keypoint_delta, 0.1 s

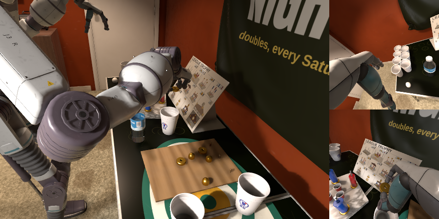R 70 420 874, -17 94 30, 84 -2 54, 20, tips 24 30 133, 25 85 135, 8 56 79. L -418 249 1364, 1 100 3, -69 3 -72, 119, tips 21 14 152, 30 -130 154, 6 -130 154. Base. Camera 624, 2 52 86, 100 -5 0

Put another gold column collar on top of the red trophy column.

R478494563513500507489500491t500503499i500496499m500500499 L500501500499499500500499500 B500500500
